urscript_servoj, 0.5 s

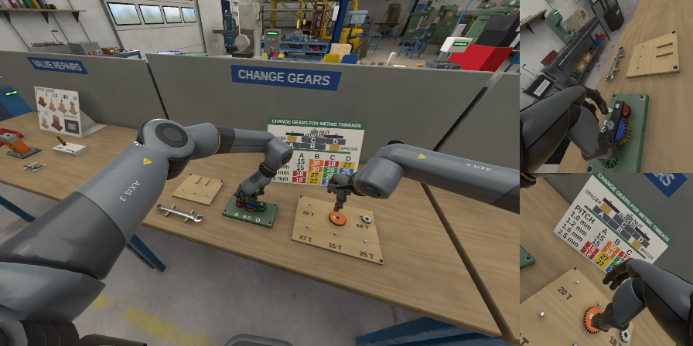R joints 68 82 -71 114 -119 56 -121, 546 -200 138, 1 0 -100, 100 0 1, 60, tips 17 8 124, 27 85 124, 6 84 125, -13 40 66. L joints 94 24 -112 53 -71 99 -15, 561 96 77, 2 0 -100, 57 -82 2, 17, tips 17 -23 108, 26 -69 109, 6 -44 75, -13 -40 67. Torso joints 690. Base. Head 7 42. Camera 133 10 602, 74 9 -67, 12 -99 0
servoj([1.1817, 1.4305, -1.2447, 1.9885, -2.0824, 0.9834, -2.1144]) # right
rq_move(97) # right
set_thumb([0.017, 0.008, 0.124]) # right
set_index([0.027, 0.085, 0.124]) # right
set_middle([0.006, 0.084, 0.125]) # right
set_ring([-0.013, 0.040, 0.066]) # right
servoj([1.6401, 0.4219, -1.9462, 0.9204, -1.2315, 1.7313, -0.2596]) # left
rq_move(209) # left
set_thumb([0.017, -0.023, 0.108]) # left
set_index([0.026, -0.069, 0.109]) # left
set_middle([0.006, -0.044, 0.075]) # left
set_ring([-0.013, -0.040, 0.067]) # left
set_torso([0.690])
set_base([0.000, 0.000, 0.0000])
set_head([0.1215, 0.7340])

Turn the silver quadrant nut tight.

servoj([1.1806, 1.4327, -1.2447, 1.9877, -2.0812, 0.9810, -2.1170]) # right
rq_move(96) # right
set_ring([-0.013, 0.041, 0.066]) # right
servoj([1.6183, 0.4153, -1.9514, 0.9226, -1.2392, 1.7103, -0.2490]) # left
rq_move(225) # left
set_thumb([0.018, -0.028, 0.107]) # left
set_index([0.026, -0.064, 0.107]) # left
set_middle([0.006, -0.044, 0.074]) # left
set_ring([-0.013, -0.040, 0.066]) # left
set_base([0.000, 0.000, 0.0002])
set_head([0.1243, 0.7337])
